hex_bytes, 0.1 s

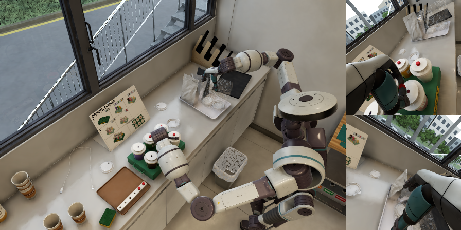R 277 1239 1543, 0 100 0, -57 0 82, 116, tips 21 -10 153, 30 126 155, 6 126 155. L -47 1392 1141, 0 100 6, 10 6 -99, 4, tips 25 -40 133, 27 -72 135, 9 -55 79. Base. Camera 1579, 1 71 71, 100 -1 0

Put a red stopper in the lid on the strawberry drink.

800800800800800800061800800800800800800800800800804807849800800800FFB800800800800800800800800800800800800
